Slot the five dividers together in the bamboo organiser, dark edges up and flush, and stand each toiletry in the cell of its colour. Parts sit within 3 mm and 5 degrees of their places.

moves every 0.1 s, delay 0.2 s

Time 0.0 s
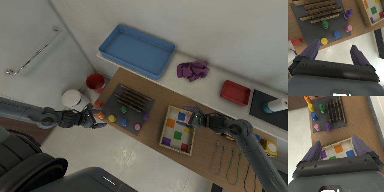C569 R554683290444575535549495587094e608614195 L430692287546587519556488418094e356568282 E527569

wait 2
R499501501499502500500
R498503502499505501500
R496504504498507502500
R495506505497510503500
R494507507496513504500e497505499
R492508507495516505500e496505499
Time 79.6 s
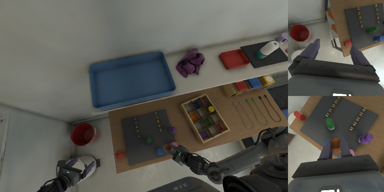C568 R542713246450578538561500580027e630615251 L416689228520587546597488479094e366566174 E483569

R550499544501522500500
R548500546500522500500
R548500547500521499500
R547499547500521499500
R547499547500521500500
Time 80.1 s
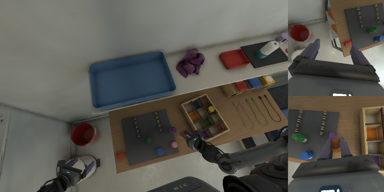C568 R571713270470578555589501547027e638603252 L416689228520587546597488479094e366566174 E483569

R546500546500521500500
R545502545500521500500
R542505541500519500500
R530514528500513500500
R516521515500507500500
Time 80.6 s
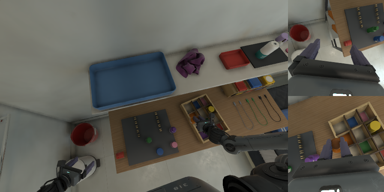C568 R597713295495578562600500508027e642594255 L416689228520587546597488479094e366566174 E483569

R505515504500503500500
R501505500
hold
hold
hold
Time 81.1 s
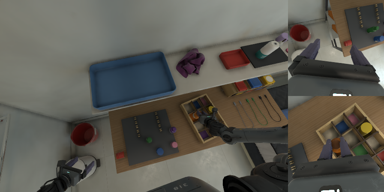C568 R606720303503578562600500494027e640597256 L416689228520587546597489479094e366566174 E483569

hold
R500504499
R500510498
R500517498e492514503
R500521499
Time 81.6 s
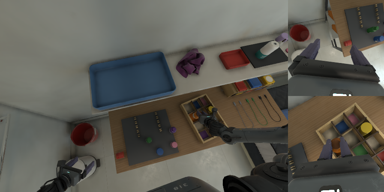C568 R606720303503578562600500495027e639598256 L416689228520587546597488479094e366566174 E483569

R500520500
R500517499
R500512500
R500507500
R501504500
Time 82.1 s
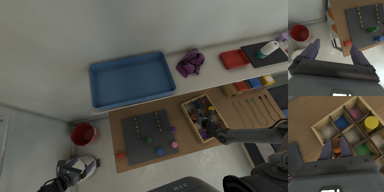C568 R606730303503578562600500495027e635606256 L416689228520587546597489479094e366566174 E483569

R501502500500500500510
hold
hold
hold
hold
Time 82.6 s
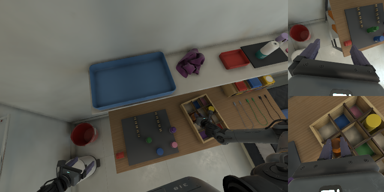C568 R606733303503578562600500495027e634608256 L416689228520587546597488479094e366566174 E483569

hold
R499488499
R496475497500499500500
R485472489499495499500
R471475478499491500507
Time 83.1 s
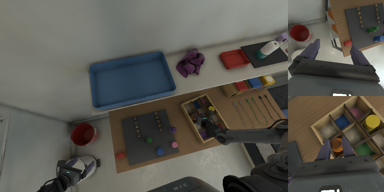C568 R606729302503578562600500495037e635606256 L416689228520587546597489479094e366566174 E483569

R459480468499487500500
R455484464499485500500
R452488463498484500500
R454491464498485500500e495510499
R463495470499488500500e493512500
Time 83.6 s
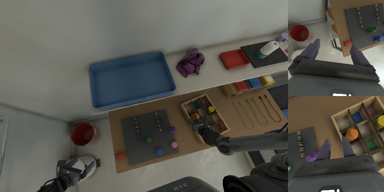C568 R589718290492579560599500513037e638600255 L416689228520587546597488479094e366566174 E483569

R471498477500491500500
R475500479499491500500
R474501479499491500500
R475504481499492500500
R478505483499493500500
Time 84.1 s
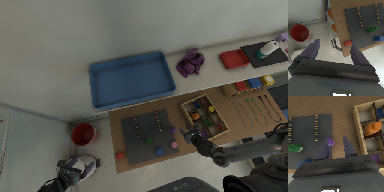C568 R568716273479581555593500537044e635606254 L416689228520587546597488479094e366566174 E483569

R488503490
hold
R500501500
hold
R499502501
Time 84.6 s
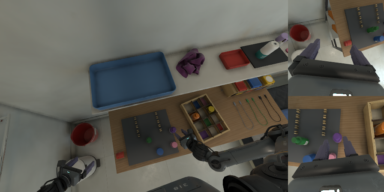C568 R561717267474581552590500544044e632612253 L416689228520587546597488479094e366566174 E483569

R498512506
R495523511
R493529514
R492530515
R493528514
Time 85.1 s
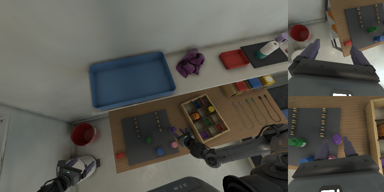C568 R559724271474581552590500544044e630615253 L416689228520587546597489479094e366566174 E483569

R495523511
R497512506
hold
hold
R501500499500499500478
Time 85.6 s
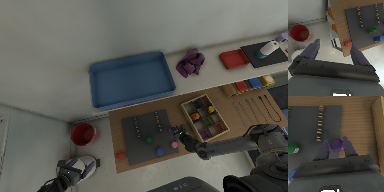C568 R556736276474581552590500544044e623622254 L416689228520587546597489479094e366566174 E483569

hold
hold
hold
hold
hold
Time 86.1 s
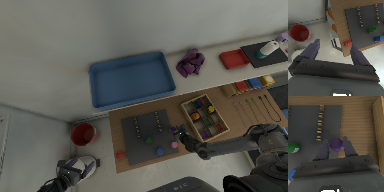C568 R557736276474581552590500545038e623622254 L416689228520587546597488479094e366566174 E483569

hold
hold
R500500500500500500493
R500500500500500500504
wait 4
R506487500500503500500e506493503
R515475499500507500500
R535472497500515500500
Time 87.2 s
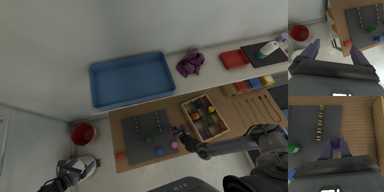C568 R557736276474581552590500545026e623622254 L416689228520587546597488479094e366566174 E483569

R553475493500523500500
R562479492501527500500
R564482493501528500500
R566486491500528500500
R568491491500529499500
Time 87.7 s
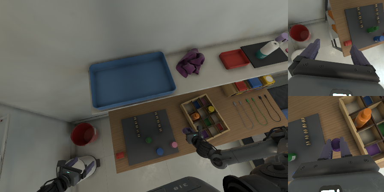C568 R582721273495581558600500508026e634611251 L416689228520587546597488479094e366566174 E483569

R567495490500529499500
R562500490500527500500e509483500
R548507493500521500500
R530513496500514500500
R513510498
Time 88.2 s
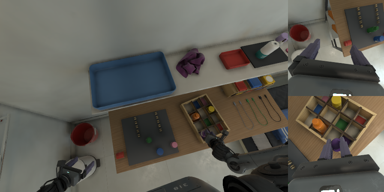C568 R614718268523582553592500461026e641600247 L416689228520587546597488479094e366565174 E483569

hold
R500500499500500499500
hold
R499500500500500500500
hold
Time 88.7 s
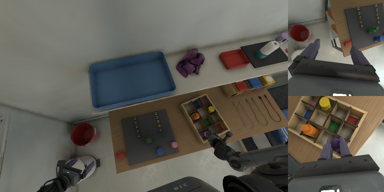C568 R623722266530581550586500449026e641600247 L416689228520587546597488479094e366565174 E483569

R500500500
R500505499
R500512499
R500518500
R500520500
